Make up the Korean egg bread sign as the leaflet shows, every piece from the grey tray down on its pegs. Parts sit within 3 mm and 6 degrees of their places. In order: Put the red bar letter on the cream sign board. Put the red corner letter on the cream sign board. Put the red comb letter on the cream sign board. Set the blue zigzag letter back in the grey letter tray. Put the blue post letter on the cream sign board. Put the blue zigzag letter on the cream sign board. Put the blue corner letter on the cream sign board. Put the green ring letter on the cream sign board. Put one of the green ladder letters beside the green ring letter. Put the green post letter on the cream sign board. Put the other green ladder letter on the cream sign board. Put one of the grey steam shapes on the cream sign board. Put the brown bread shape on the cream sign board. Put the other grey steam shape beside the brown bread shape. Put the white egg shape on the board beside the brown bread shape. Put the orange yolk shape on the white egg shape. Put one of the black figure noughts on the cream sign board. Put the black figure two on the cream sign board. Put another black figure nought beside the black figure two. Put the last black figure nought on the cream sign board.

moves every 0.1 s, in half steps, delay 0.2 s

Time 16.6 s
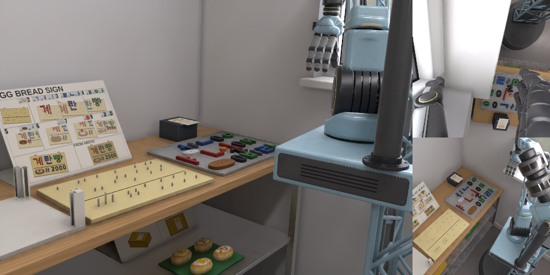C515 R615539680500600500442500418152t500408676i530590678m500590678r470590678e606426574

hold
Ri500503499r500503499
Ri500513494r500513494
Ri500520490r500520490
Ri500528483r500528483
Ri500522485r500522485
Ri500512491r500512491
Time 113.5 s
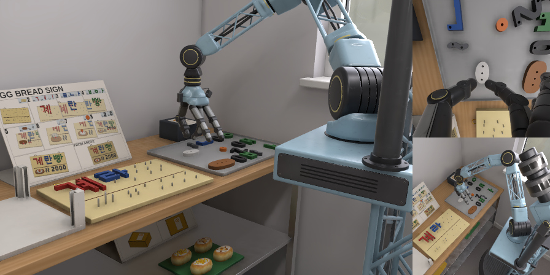C515 R494603660499600499570499429018t500478676i530624658m500519678r470624658e587472632

R547506608503502500500e527534524
R540512593e518534523
R532520576e512534521
R522528552e505530518
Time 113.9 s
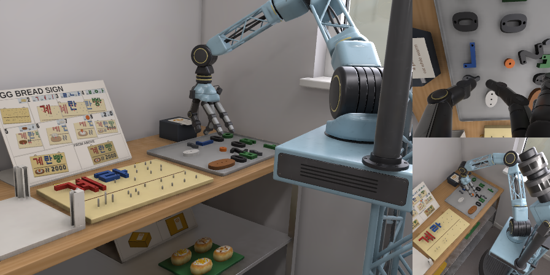C515 R503604682500600499570499428019t500478676i530625657m500520678r470625657e594479637

R511530527e498524513
R505524511e494514508
Re496504502
R500502500
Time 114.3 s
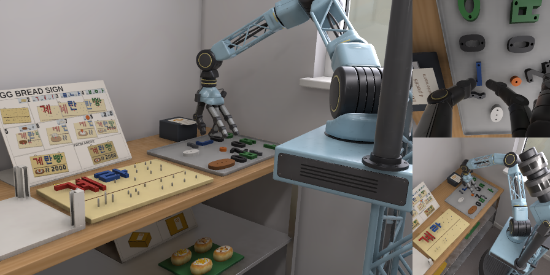C515 R506609689500600499570499428019t500478676i530625657m500520678r470625657e594484640

hold
hold
R494510498499500497500
R491520499
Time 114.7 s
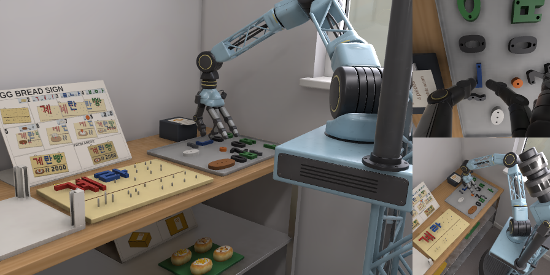C515 R506610689500600500570500428019t500478676i530625657m500520678r470625657e594484640

R491530499
R497530501
R500526500
R500520500
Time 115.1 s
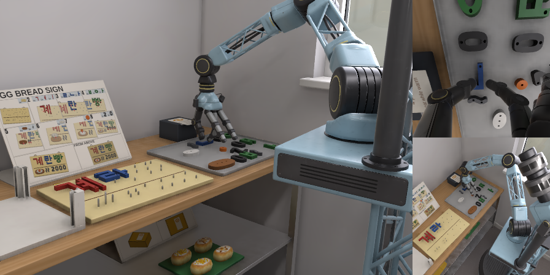C515 R505615689501600499570499428019t500478676i530625657m500520678r470625657e592487641

hold
R501504498
hold
hold
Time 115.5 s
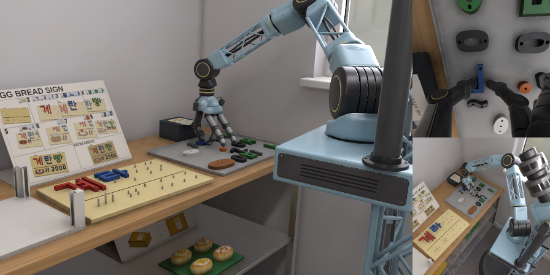C515 R505617689501600500570499428019t500478676i530625657m500520678r470625657e591488642

Rt500503500m500497500
Rt500505500m500495500
Rm500495500
Rt500505500m500495500
Rt500505500m500495500
Rt500501500m500499500
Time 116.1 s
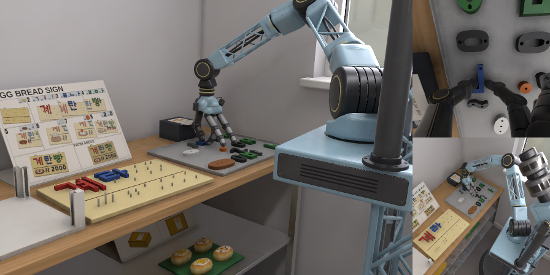C515 R505617689500600500570500428011t500481676i530625657m500516678r470625657e591488642

Rt500503499i500497502m500495498r500497502
Ri500493506r500493506
Rt500505498i500493506m500493497r500493506
Ri500493506m500494498r500493506
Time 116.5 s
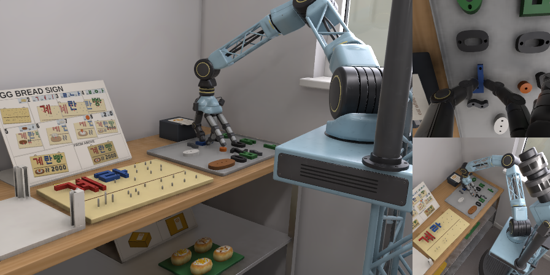C515 R505617689500600500570500428009t500482676i530623658m500514678r470623658e591488642

R501494498i500492506r500492506
R501476498t500504499r500493505
R494452488i500495503r500495504e506474487
R485432470i500496503r500495503e503458478
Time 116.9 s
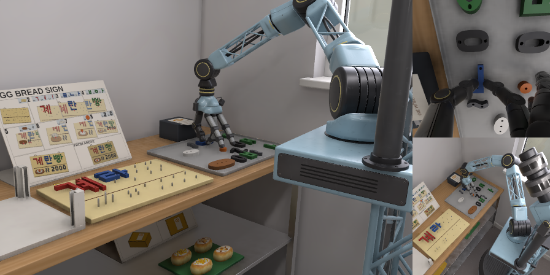C515 R505616689501600500570499428008t500483676i530614666m500514678r470614666e591487641

R470436438500502500500e493450471
R454456405i500497502r500499500e478448468
R443478382i500499500r500499500e466456469
R440492376e455462471
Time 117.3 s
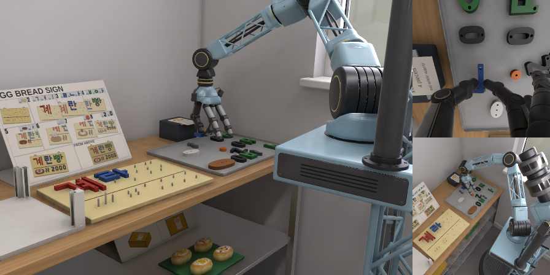C515 R501605681500600500569500428008t500483676i530610669m500514678r470608669e590477636

R440500376500502500500i500500499e452468471
R440500376e448472473
R440500376
R440500376
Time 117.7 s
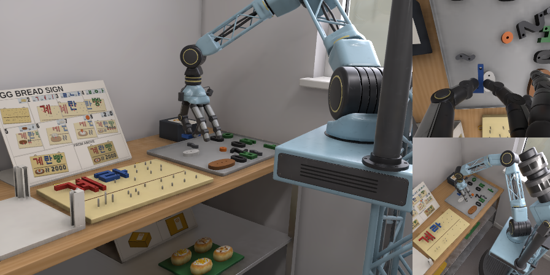C515 R489603656501600501568500427008t500483676i530608669m500514678r470607669e581470630

R439500375498502499500
R439500375
R440500376e437488468
R440500376499500502500e440492468
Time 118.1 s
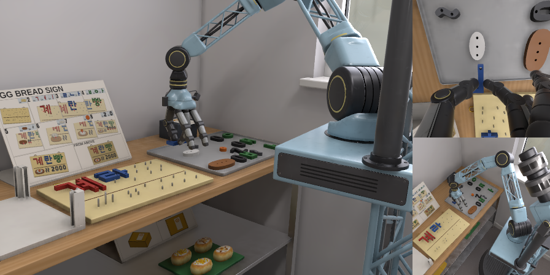C515 R477603631501600500568499426008t500483676i530608669m500514678r470607669e568465623

R440500376499502502500e436494465
R439500375
R440500376
R441500374
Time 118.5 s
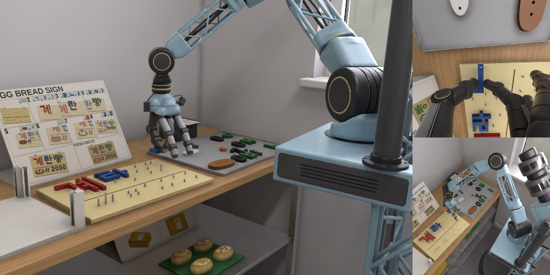C515 R465603606501600500567500425008t500483676i530608669m500514678r470607669e554464615

R442500380499502502500
R446504385e433508460
R454510402
R461518419
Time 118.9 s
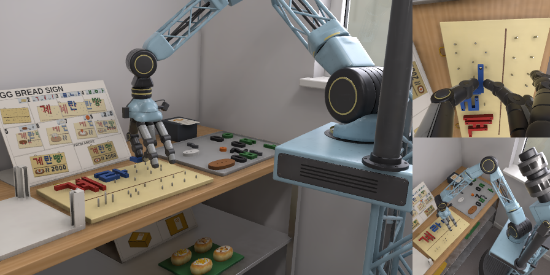C515 R453603582501600500566500425008t500483676i530608669m500514678r470607669e539464606

R473526445
R486530468
R495524487
R499512497
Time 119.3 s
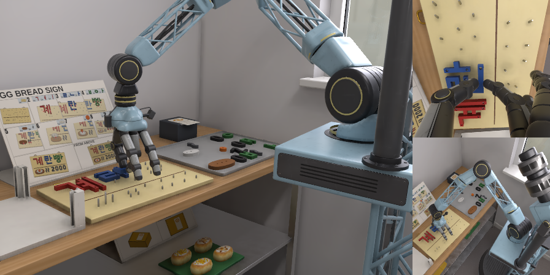C515 R446608567501600500566500425008t500483676i530608669m500514678r470607669e529467601

hold
hold
hold
R503502499500498500500
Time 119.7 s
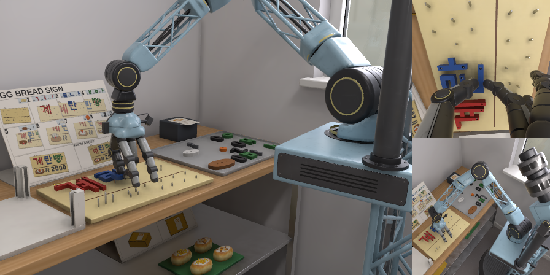C515 R446610566500600500566500425008t500483676i530608669m500514678r470607669e529468601

R506506499503496499500
R507508500503496500500
R503510500
R500510500
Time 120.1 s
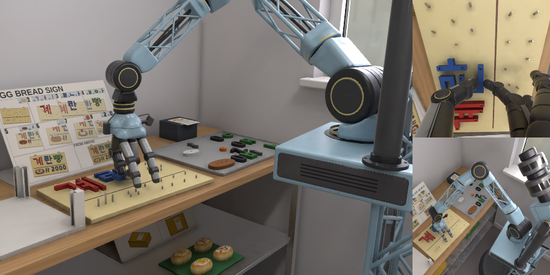C515 R447611566501600501567500426008t500483676i530608669m500514678r470607669e528468601

R500510500
R500510500
R502510501
hold
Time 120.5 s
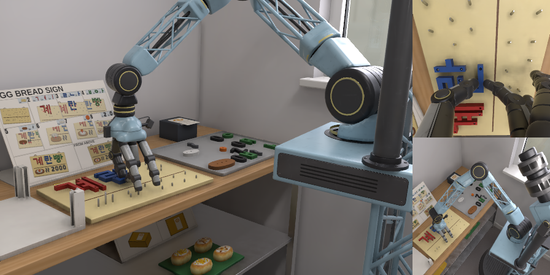C515 R447613566500600501568500426008t500483676i530608669m500514678r470607669e527469601

hold
hold
Rt500502499m500497499
R500498500t500501500m500499500
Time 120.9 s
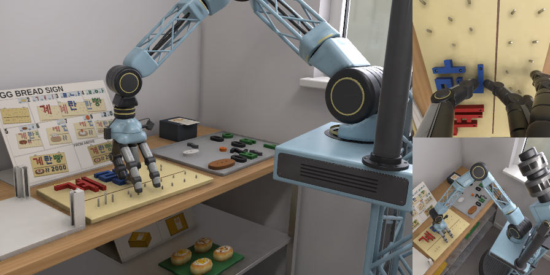C515 R447614566500600501568500426008t500483676i530608669m500514678r470607669e527469601

Rt500499500m500501500
Rt500499500
R500498500t500499500m500501500
R500494500t500498500m500501500
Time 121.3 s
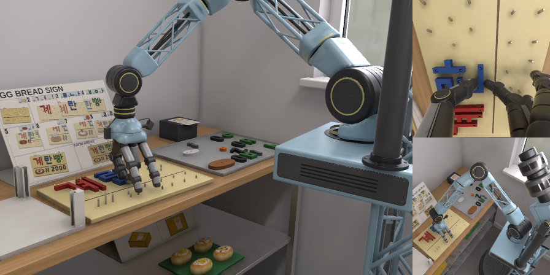C515 R447614566500600501568500426010t500482676i530608669m500515679r470607669e527469601

R502480501t500495500i500501499m500505500r500501499
R503464507t500492500i500509495m500508500r500509494
R515454530t500490500i500512492m500511500r500513491
R530456558498502499500t500489500i500512492m500512500r500513491e558476528
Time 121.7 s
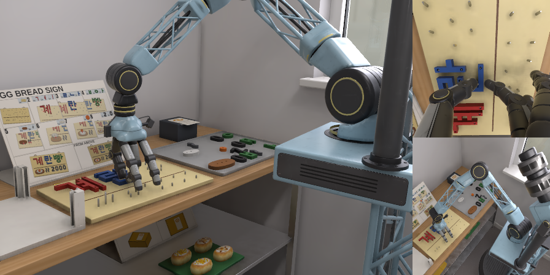C515 R447610566500600501568501426018t500478676i530610667m500519679r470609668e529467601

R548470592498504499500t500488500i500508494m500512500r500508494e574480541
R558486609498504499500t500490499i500505496m500510499r500505496e577486546
R562498618500504500500i500502498r500503497e577490544
R563498619500506500500e575494542
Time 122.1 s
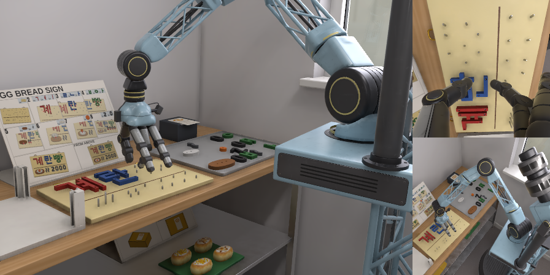C515 R455604582501600500566500425044t500465676i530623658m500533678r470622659e542463607

R563500619500506500500t500498500i500501499r500502499
R563500619500506500500i500503497
R563502619500506500500
R563500619
